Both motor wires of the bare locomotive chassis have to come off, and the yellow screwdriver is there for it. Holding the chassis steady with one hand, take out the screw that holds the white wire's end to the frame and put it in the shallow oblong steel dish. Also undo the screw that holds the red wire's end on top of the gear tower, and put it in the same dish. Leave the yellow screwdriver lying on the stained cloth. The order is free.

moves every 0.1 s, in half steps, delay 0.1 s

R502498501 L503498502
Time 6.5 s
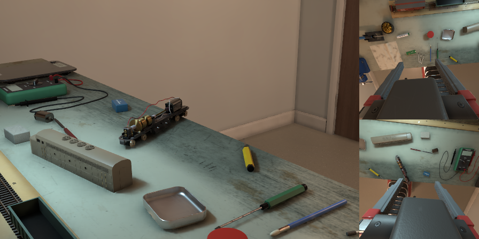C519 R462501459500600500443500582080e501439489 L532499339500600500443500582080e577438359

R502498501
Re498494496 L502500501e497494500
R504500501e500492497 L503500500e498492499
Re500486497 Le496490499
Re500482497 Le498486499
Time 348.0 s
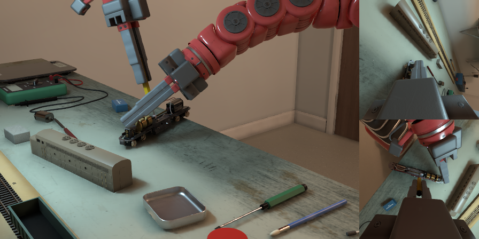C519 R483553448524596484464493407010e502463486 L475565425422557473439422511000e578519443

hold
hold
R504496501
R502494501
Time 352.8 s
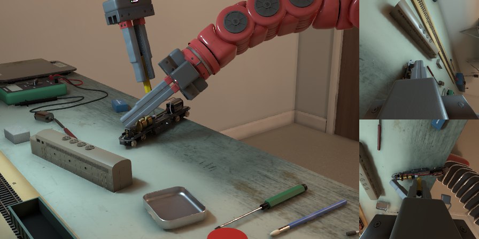C519 R484552448519597488570495571010e501450477 L475565425422557473439422511000e579519443

R506498499e508538532
Re507538526
Re507538523
R501496498
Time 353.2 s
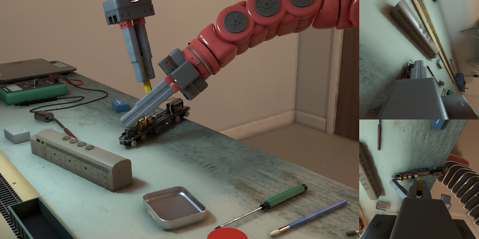C519 R484552448520597488570495571010e502455482 L475565425422557473439422511000e579519443

R500496500
hold
hold
hold
R503500500
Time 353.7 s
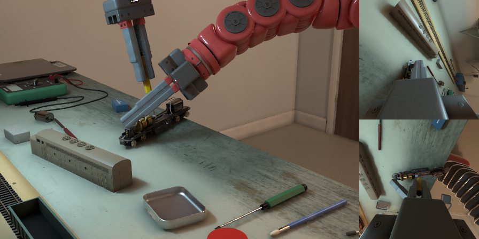C519 R484552448519597488570495571010e503458484 L475565425422557473439422511000e579519443

R504500498
R507500498e494494488
R507500498e492488484
Re494490488
hold
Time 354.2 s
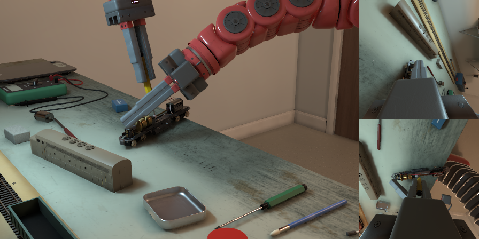C519 R484552448519597488570495571010e503457483 L475565425422557473439422511000e579519443

hold
hold
hold
hold
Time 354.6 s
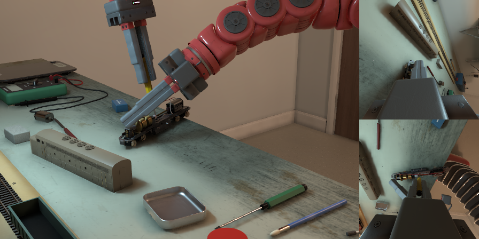C519 R485553448519597488570495571010e503457482 L475565425422557473439422511000e579519443

R502496497
hold
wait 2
R504496498
Re495494493
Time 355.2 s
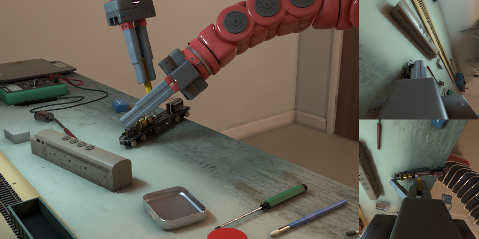C519 R485552448519597488570495571010e503457482 L475565425422557473439422511000e579519443

hold
hold
R504496498
hold
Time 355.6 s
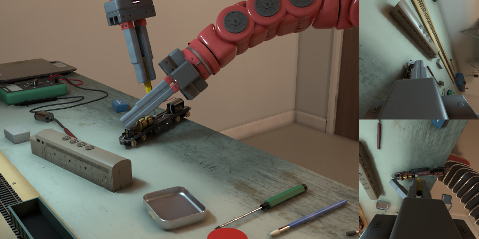C519 R485552448519597488570495571010e503456482 L475565425422557473439422511000e579519443

hold
hold
R500496500498500496500
R499496502497500495500
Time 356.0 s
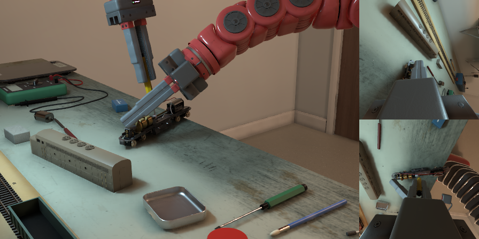C519 R485552448519597488570495571010e503455481 L475565425422557473439422511000e579519443

hold
hold
hold
hold
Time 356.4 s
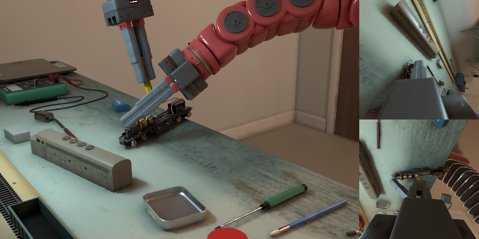C519 R484552448522597486570494571010e502456482 L475565425422557473439422511000e579519443

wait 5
R504498501
R504500501
hold
hold
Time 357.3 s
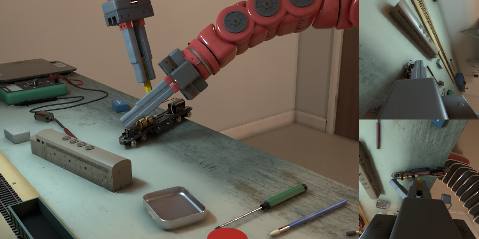C519 R484552448521597486570495571010e502456483 L475565425422557473439422511000e579519443

hold
R504498498
R505498497
hold
R504498498
hold
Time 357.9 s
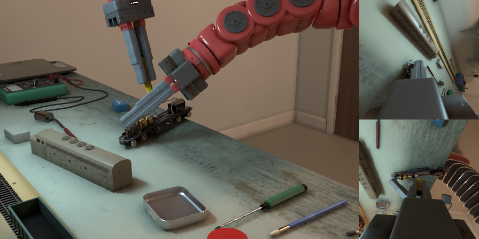C519 R485553448521597487570495571010e502457482 L475565425422557473439422511000e579519443

hold
hold
R503498500
hold
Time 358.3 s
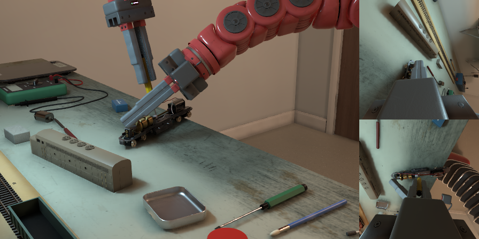C519 R485553448521597487570495571010e502457482 L475565425422557473439422511000e579519443

R504500501
hold
hold
hold
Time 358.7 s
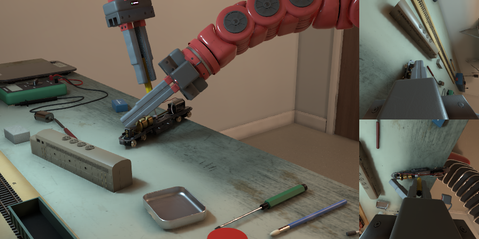C519 R485553448521597486570495571010e502457482 L475565425422557473439422511000e579519443

R504500498500494500500
R504500498499486502500
R503500500496482502500
R503500500496480502500e495504496
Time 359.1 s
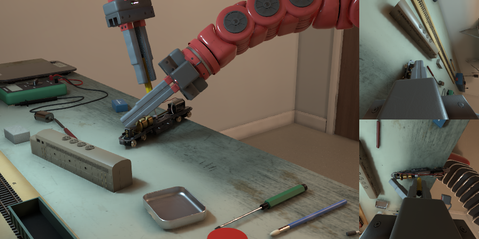C519 R485553448521597487568495573010e502457482 L475565425422557473439422511000e579519443

R503500500496480502500
R504500501495478503500e495492491
R506500499495478503500
R504500501495480503500
